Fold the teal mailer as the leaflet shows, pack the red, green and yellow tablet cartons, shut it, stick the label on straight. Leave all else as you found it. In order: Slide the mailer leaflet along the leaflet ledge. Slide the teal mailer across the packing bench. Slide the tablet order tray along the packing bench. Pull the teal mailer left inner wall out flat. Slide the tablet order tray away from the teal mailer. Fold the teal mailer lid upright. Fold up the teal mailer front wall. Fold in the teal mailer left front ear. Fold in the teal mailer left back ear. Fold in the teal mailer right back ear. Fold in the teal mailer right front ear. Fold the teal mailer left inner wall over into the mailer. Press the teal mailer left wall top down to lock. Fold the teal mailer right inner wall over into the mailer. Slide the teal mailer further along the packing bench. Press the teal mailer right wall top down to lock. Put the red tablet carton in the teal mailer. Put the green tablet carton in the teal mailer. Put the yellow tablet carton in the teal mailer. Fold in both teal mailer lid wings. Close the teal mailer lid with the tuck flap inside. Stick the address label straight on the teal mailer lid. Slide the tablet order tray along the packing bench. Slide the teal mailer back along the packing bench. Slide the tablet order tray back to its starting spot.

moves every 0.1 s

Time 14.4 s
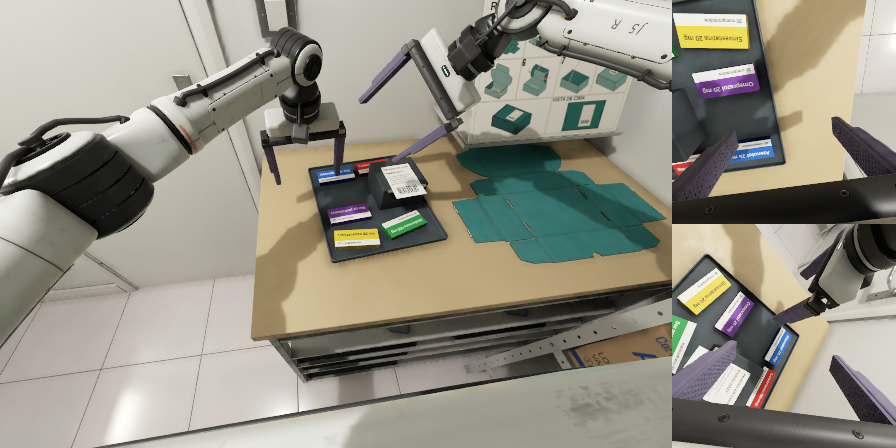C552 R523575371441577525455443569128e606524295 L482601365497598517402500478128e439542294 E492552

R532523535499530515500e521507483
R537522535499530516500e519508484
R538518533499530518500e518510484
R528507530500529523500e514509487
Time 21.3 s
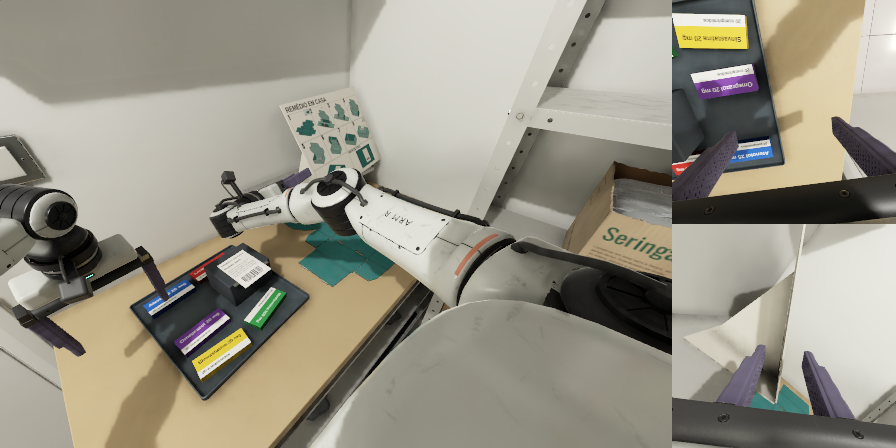C536 R474580421551499586574450456050e503551334 L400607319486598511439500420128e412548237 E452536

hold
R501500500
hold
hold
hold
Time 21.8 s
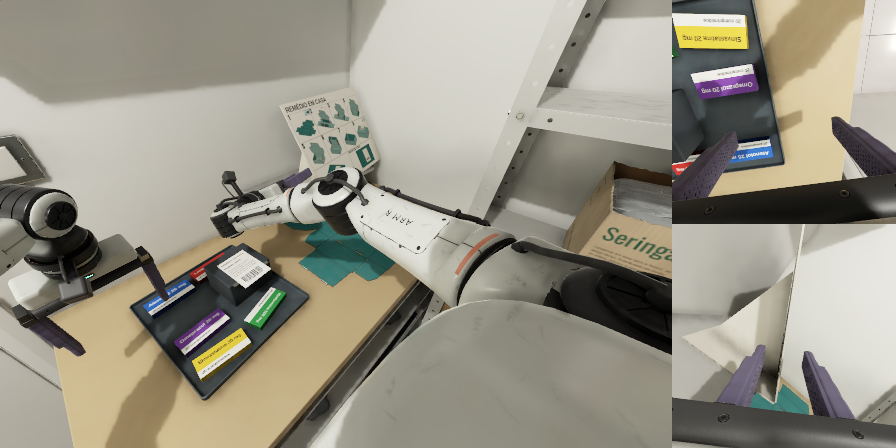C536 R475580421551499586574450456050e503551334 L400607319486598511439500420128e412548237 E452536

R506503510
R513505520500499501500
R517506525
R516505524499499500500
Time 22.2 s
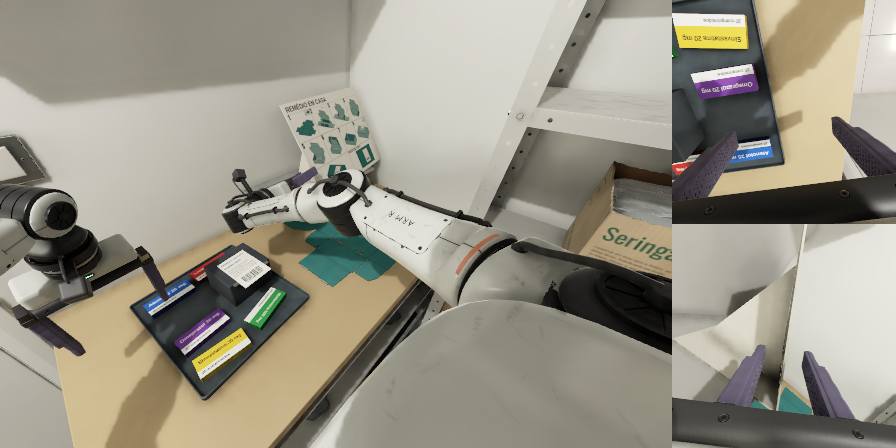C536 R479581428550499587575450456050e505552335 L400607319486598511439500420128e412548237 E452536

R513503521499499500500
R511501518
R507501511
hold
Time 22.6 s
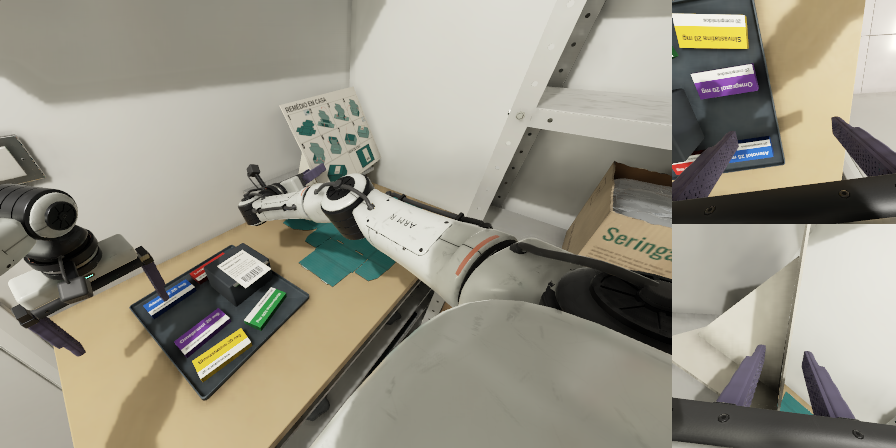C536 R484582436550500587575450457050e506554335 L400607319486598511439500420128e412548237 E452536

hold
R500499500500500500495
hold
hold
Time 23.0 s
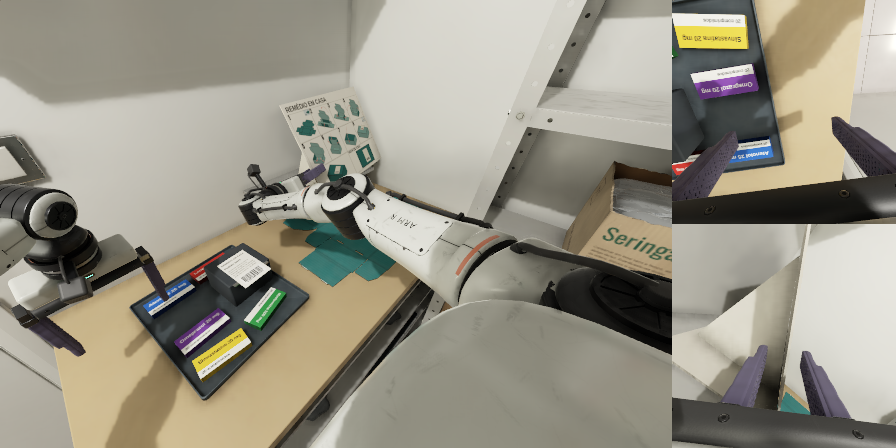C536 R484582436549500587575450457045e506554335 L400607319486598511439500420128e412548237 E452536

R500500500500500500495
hold
R499500500500500500495
hold
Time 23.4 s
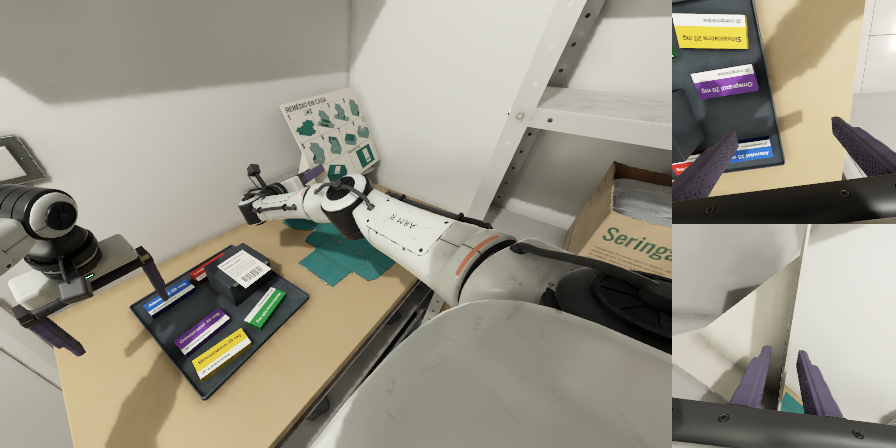C536 R484582436550500587575450457035e506554335 L400607319486598511439500420128e412548237 E452536

R500501500500500500495
hold
R500500500500500500495
hold
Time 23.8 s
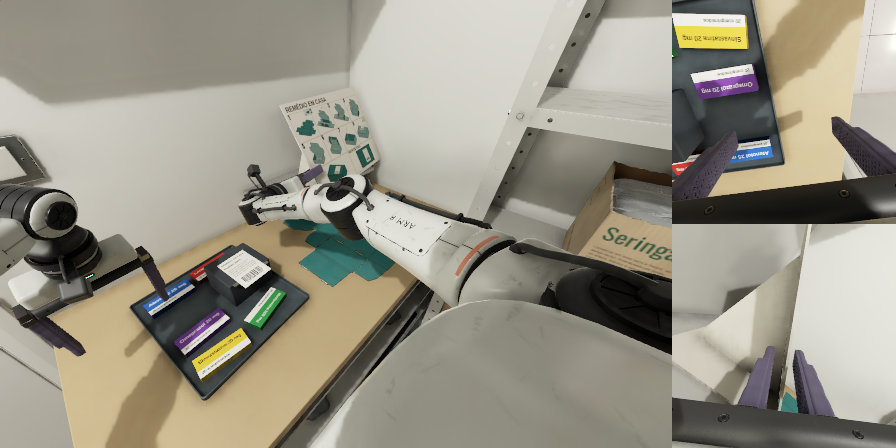C536 R484582436550500587575450457025e506554335 L400607319486598511439500420128e412548237 E452536

R500500500500500500495
hold
R500500500500500500495
hold
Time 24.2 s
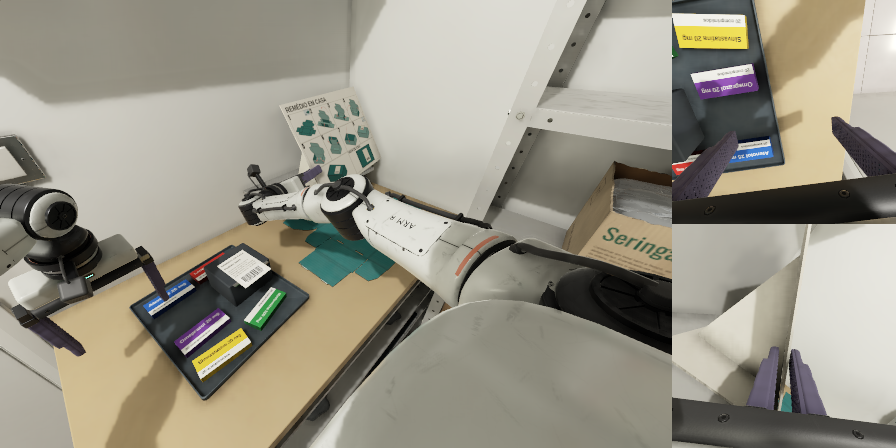C536 R484582436550500587575450457015e506554335 L400607319486598511439500420128e412548237 E452536

R500500500500500500495
hold
R499500500500499500497
hold
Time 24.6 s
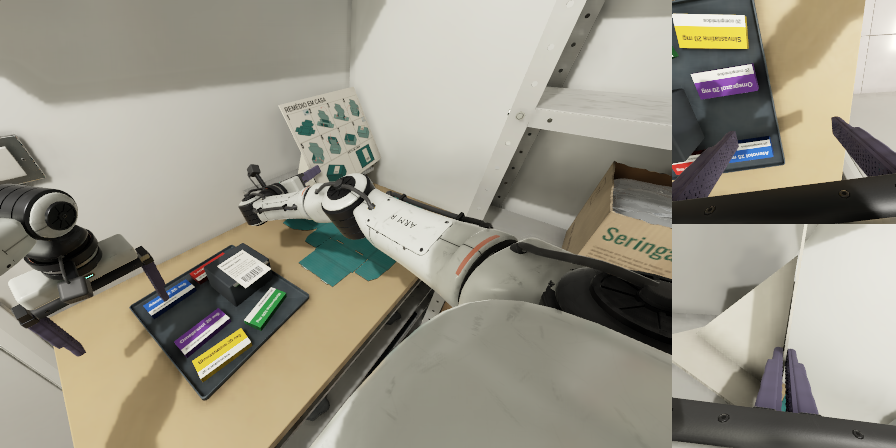C536 R484582436549500587576450458005e506554335 L400607319486598511439500420128e412548237 E452536

R500501500500500500497
hold
hold
hold
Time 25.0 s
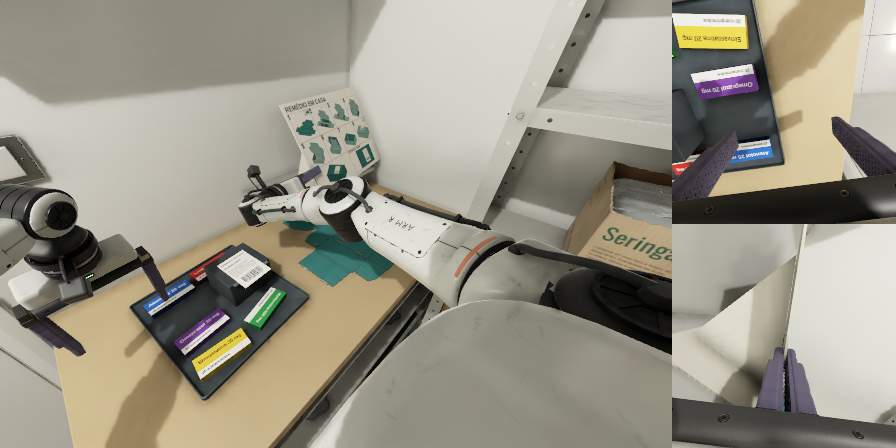C536 R485582436551499586574450456003e505555335 L400607319486598511439500420128e412548237 E452536

hold
R497501501499498501505
R495501498
R493501494
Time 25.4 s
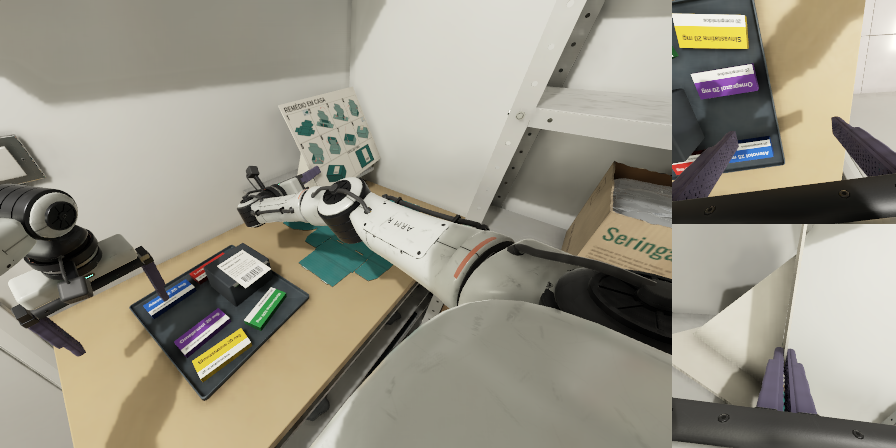C536 R484582434551498586574450455003e505555334 L400607319486598511439500420128e412548237 E452536

R490501488
R487501482
R483501478
R481501476
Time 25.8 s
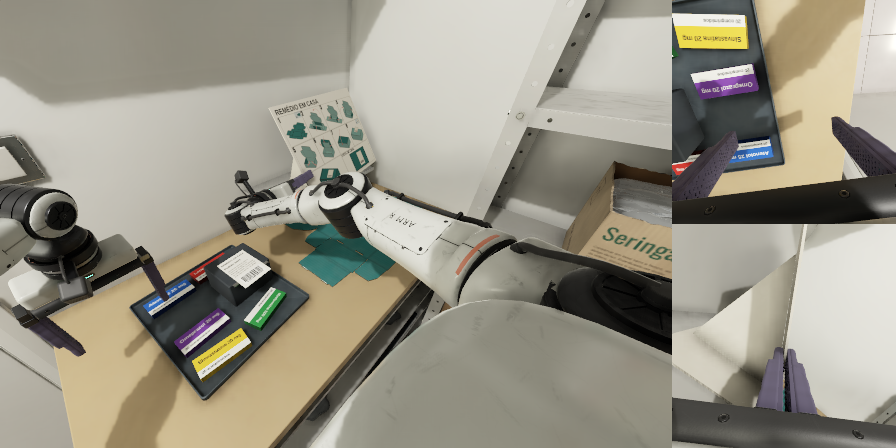C536 R478582426550499587575450456004e505553335 L400607319486598511439500420128e412548237 E452536

R479501475
R479501476
R480500480
R482500483
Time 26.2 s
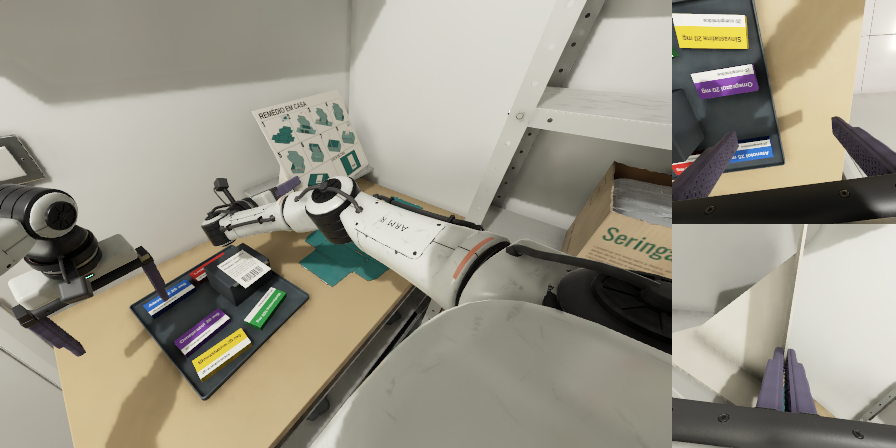C536 R470582416550500586575450456003e500553332 L400607319486598511439500420128e412548237 E452536

R486500488
R491500493
R495500497
hold
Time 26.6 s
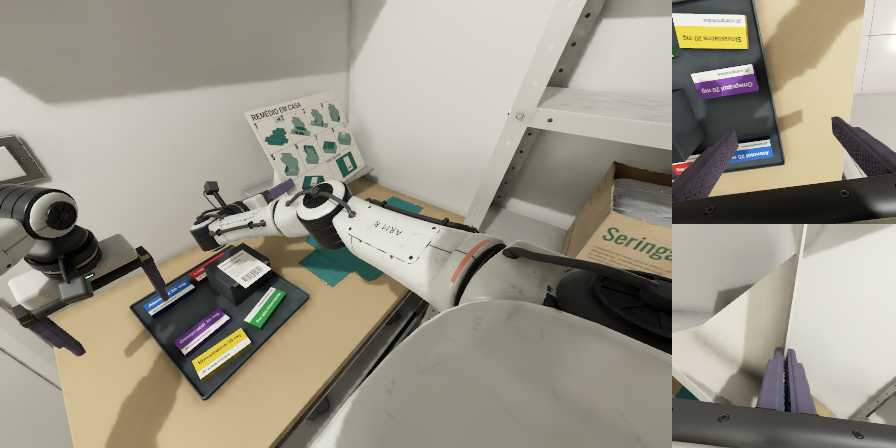C536 R467582413550499586575450456003e497554329 L400607319486598511439500420128e412548237 E452536

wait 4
R498500501
hold
R498500501
hold
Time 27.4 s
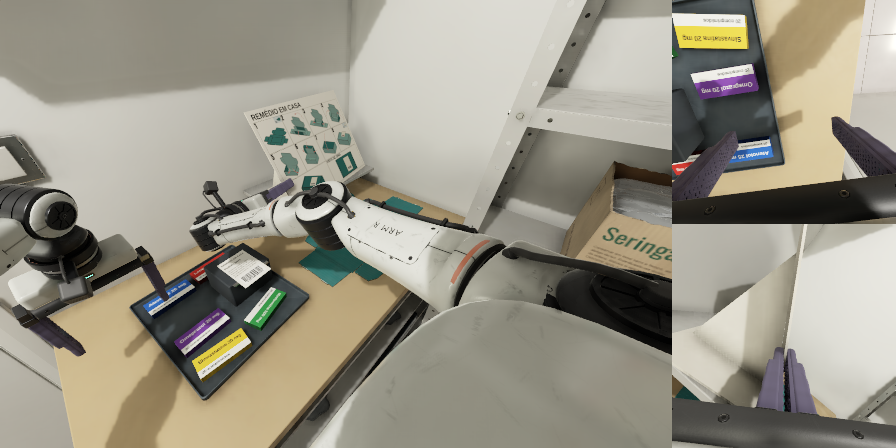C536 R466582413550499586575450456003e497554329 L400607319486598511439500420128e412548237 E452536

hold
R498500501499498500540
R498500501499498500540
R499500501500499501540
R499501501500499501540
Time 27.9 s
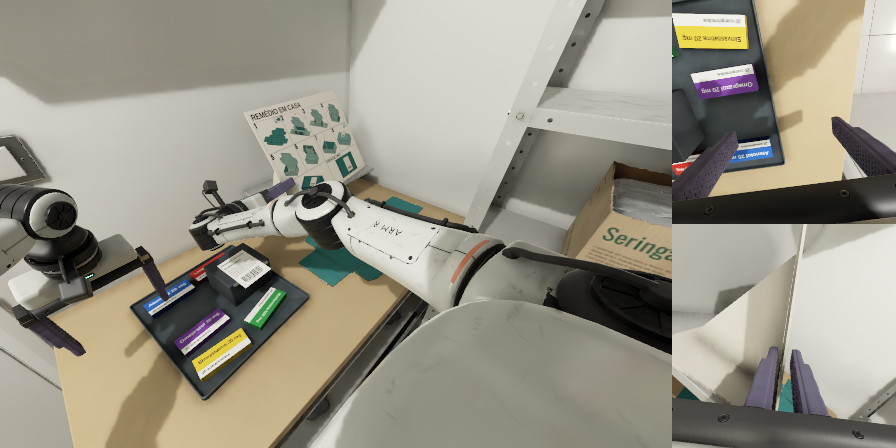C536 R466582413550500587575451456029e497554329 L400607319486598511439500420128e412548237 E452536

R500501500499499500532
hold
hold
hold
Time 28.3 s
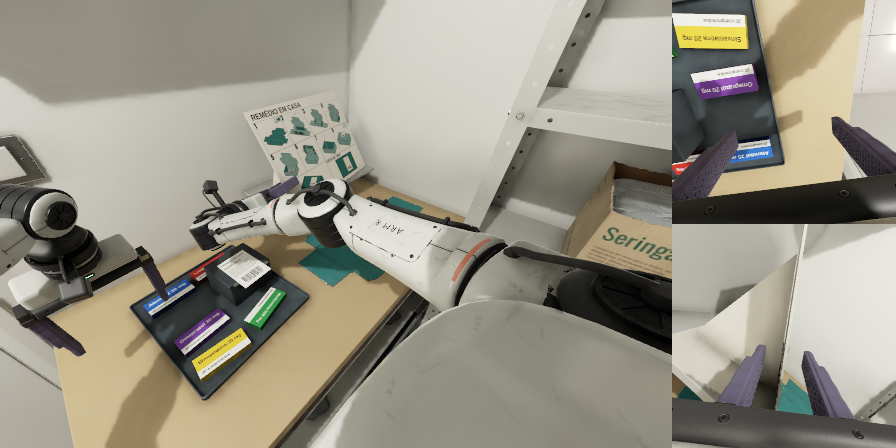C536 R466582413549500587575450457050e498553330 L400607319486598511439500420128e412548237 E452536

R497503501500497500500e501496502
R491508502501491500500
R488509504500488500500
R490505505500488500500
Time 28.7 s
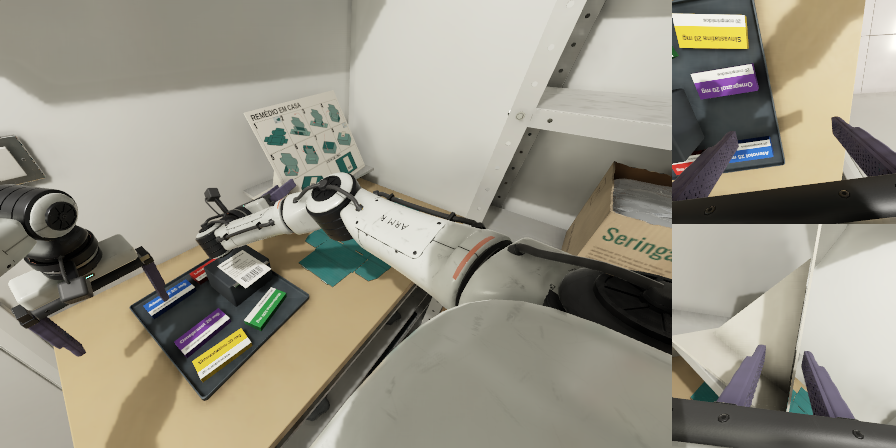C536 R462585414537500593580450468050e501552332 L400608319486598511439500420128e412548237 E452536

R490501506500489500500
R488500507500491500500
R486501509500493500500
R485501511500493500500
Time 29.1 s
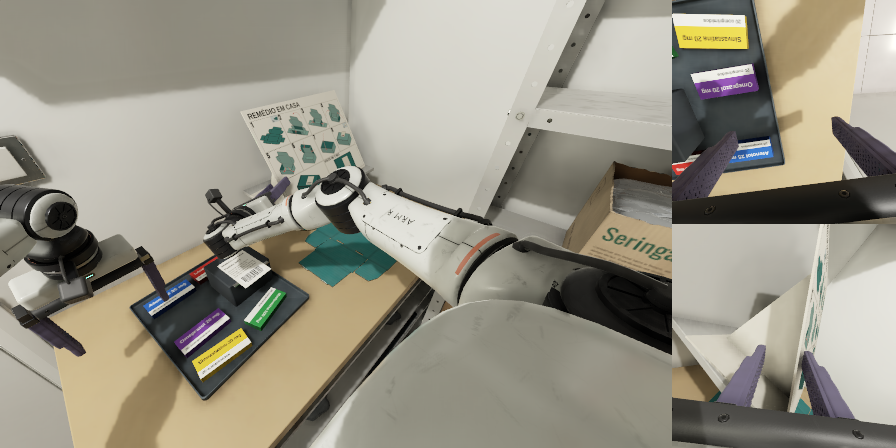C536 R457585418525500597584450478050e504550335 L400608319486598511439500420128e412548237 E452536

R485500510500493500500
R486500510500495500500
R487501509500496500500
R489501508499496500500
